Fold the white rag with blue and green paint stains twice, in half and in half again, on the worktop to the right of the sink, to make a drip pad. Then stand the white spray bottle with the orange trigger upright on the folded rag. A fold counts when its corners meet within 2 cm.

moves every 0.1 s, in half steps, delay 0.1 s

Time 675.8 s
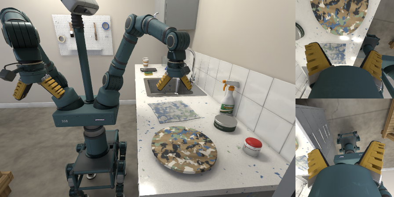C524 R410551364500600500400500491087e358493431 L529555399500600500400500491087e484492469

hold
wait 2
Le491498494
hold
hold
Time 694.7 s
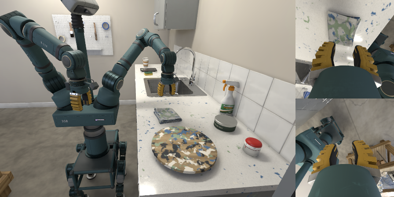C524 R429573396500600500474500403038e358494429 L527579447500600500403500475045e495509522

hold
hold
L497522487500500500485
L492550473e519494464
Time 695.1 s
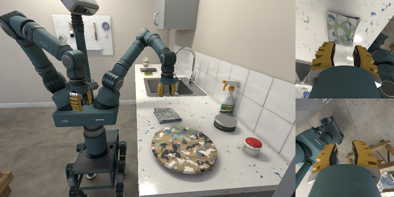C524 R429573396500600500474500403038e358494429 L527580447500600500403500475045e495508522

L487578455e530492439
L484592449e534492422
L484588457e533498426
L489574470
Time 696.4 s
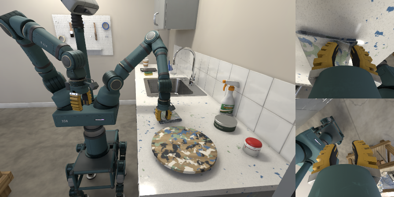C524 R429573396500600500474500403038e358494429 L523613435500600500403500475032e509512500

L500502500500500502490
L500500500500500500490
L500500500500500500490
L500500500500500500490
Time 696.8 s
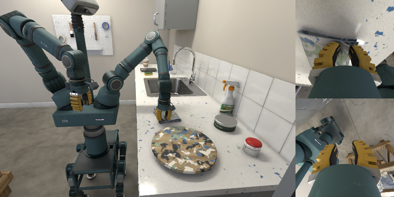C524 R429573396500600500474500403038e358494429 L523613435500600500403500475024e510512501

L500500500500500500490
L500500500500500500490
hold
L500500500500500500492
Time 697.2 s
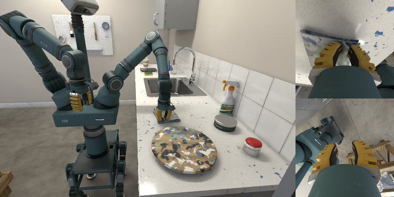C524 R429573396500600500474500403038e358494429 L523613435500600500403500475017e509512501

L500500500500500500492
L500500500500500500492
hold
L500502500500500500495
L500502500500500500495
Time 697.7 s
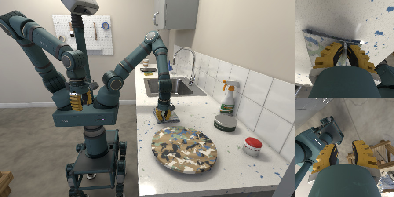C524 R429573396500600500474500403038e358494429 L523613435500600500403500475010e509512501

hold
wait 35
L500498500
L498488500
L494480499
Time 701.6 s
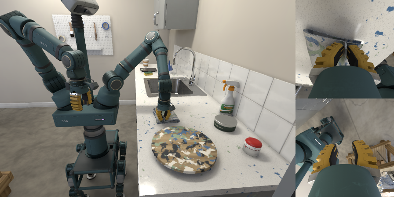C524 R429573396500600500474500403038e358494429 L523613435500600500403500475005e509512501

L487484495
L482494491
L485506492
L489512493
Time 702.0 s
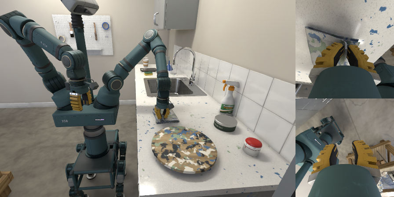C524 R429573396500600500474500403038e358494429 L521610434500600500403500475005e507510500

L493510496
hold
hold
hold
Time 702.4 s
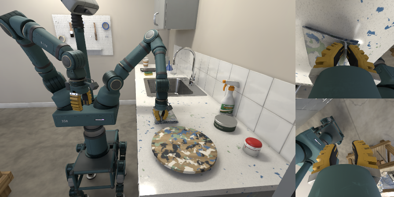C524 R429573396500600500474500403038e358494429 L519612433500600500403500475005e508510499

hold
L496498499500500500533
L490494498
L488490497
L488486497
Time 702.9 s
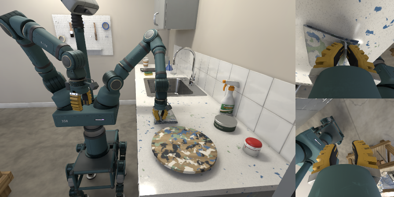C524 R429573396500600500474500403038e358494429 L518611433500600500403500475005e508510499

L488476497500504500500
L490464498500508500500
L490452499500512500500
L491448504500514500500
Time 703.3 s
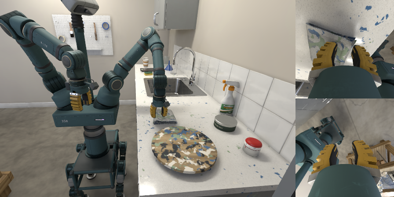C524 R429573396500600500474500403038e358494429 L516605432500600500402500478038e504507499

L494454507500512500500
L496464507500510500500
L499480504
hold
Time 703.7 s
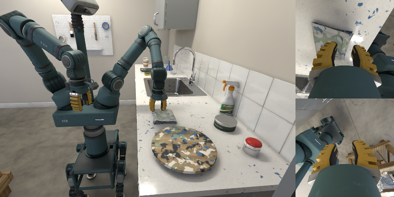C524 R429573396500600500474500403038e358494429 L515596434500600500401500486038e500504504

hold
hold
L523486506499492498512
L548468512495480495500e494508532
L577450522490470491500
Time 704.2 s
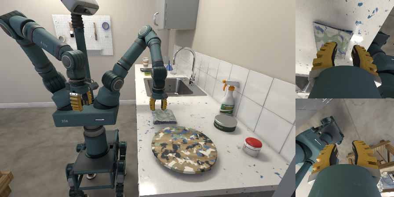C524 R429573396500600500474500403038e358494429 L516595434501600500401501485038e499504506

L594440528486462488500
L604432530485456486500
L604432528485456484500e483498527
L608432529485454484500e488498515
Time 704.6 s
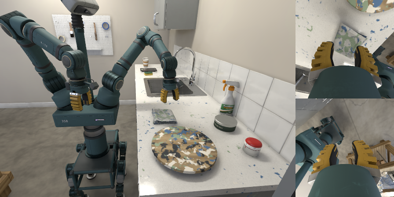C524 R429573396500600500474500403038e358494429 L534583439509599492409505460051e496505515

L612434530485454486500e493496504
L613440533487456486500e496494493
L616444531487458484500e504494484
L618450532487458484500e512498478
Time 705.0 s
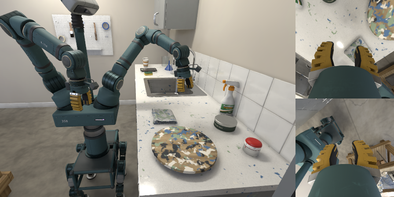C524 R429573396500600500474500403038e358494429 L557569446522597487427508432051e494505516

L620456532487460486500e521504474
L623462535487462486500e532514473
L624468533487464486500e544526474
L624476533489466487500e554540474
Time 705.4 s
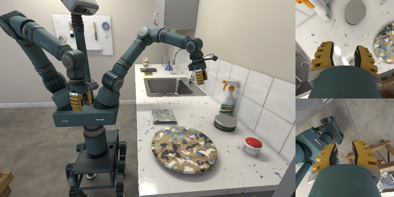C524 R429573396500600500474500403038e358494429 L581560453535593487450507414051e499506512

L626482534490466489500e563552473
L624488533490468489500
L618494532490472489500
L591500525494480490500
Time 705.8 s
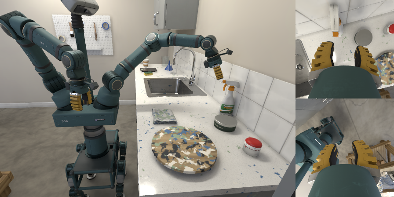C524 R429573396500600500474500403038e357494429 L607555460544589489472502404051e511516506

L566502517496486493500
L533502506
L512502501500498498500
hold
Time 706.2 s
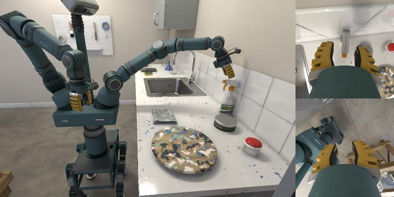C524 R429573396500600500474500403038e358494429 L621556464549587491483500401051e520526500

hold
L509516496500498500500
L517530496500496500500
L524540496500494500500
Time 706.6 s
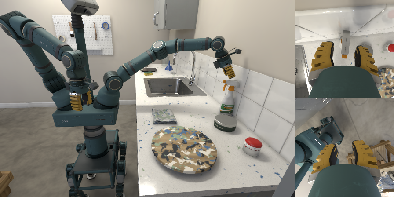C524 R429573396500600500474500403038e358494429 L622556464549587492483500401051e520526500

L524540496500494500500
L521536497
L517530496500496500500
L511516497
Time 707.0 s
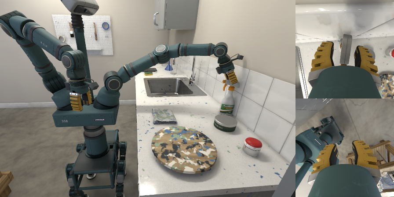C524 R429573396500600500474500403038e358494429 L627565463549587494487500401051e524532497

hold
hold
hold
hold
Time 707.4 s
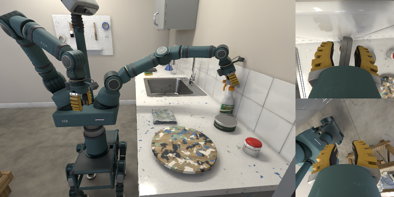C524 R429573396500600500474500403038e358494429 L628567463549587494488500401051e525534496

hold
L500500500500500500460
L500500502500500500460
L500500500500500500460
hold
L500500500500500500460
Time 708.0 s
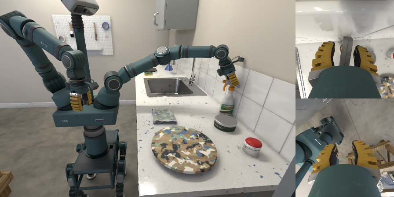C524 R429573396500600500474500403038e358494429 L628567463549587494488500401038e525534496

L500500502500500500474
hold
hold
L496494499
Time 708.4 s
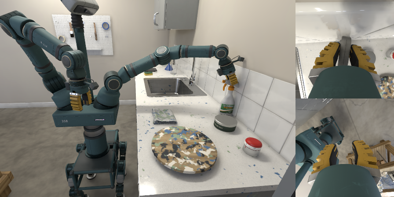C524 R429573396500600500474500403038e358494429 L628566463549587494488500401022e525534496

L488476497
L472452495
L451430490
L425424485
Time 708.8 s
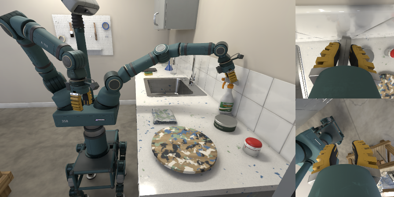C524 R429573396499600500474500403038e358494429 L623559462549587494488500401021e521527498

L404430480
L392448479
L388472478
L392490479e402410496
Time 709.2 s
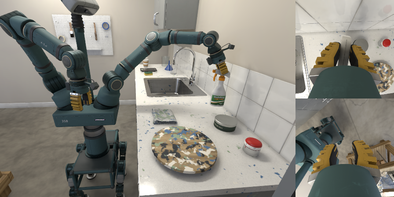C524 R429573396499600500474500403038e358494429 L605549459550587494488500401021e510513503

L402500479e414428491
L410504479e435456511
L410502481e453480538
L402498481e456490553
